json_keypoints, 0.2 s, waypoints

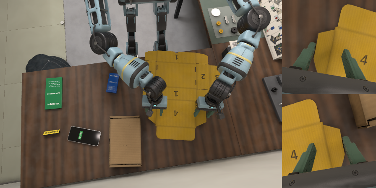R 654 -24 62, 35 1 -94, -14 -99 -7, 56. L 682 213 63, 35 -12 -93, -14 -99 7, 56. Base. Camera 810 -111 1008, -26 3 -96, 8 100 1
{"right": {"points": [611.8, -26.0, 174.9, 659.0, 13.4, 65.0, 648.7, -62.0, 60.0]}, "left": {"points": [640.0, 227.3, 174.5, 676.7, 175.6, 65.7, 687.3, 250.7, 60.2]}, "base": [0.0, 0.0, 0.000]}

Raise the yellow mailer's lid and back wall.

{"right": {"points": [609.7, -36.1, 155.9, 656.3, 4.8, 46.6, 646.2, -69.3, 40.3]}, "left": {"points": [642.3, 236.6, 156.2, 678.2, 183.4, 48.1, 689.0, 257.3, 41.3]}}
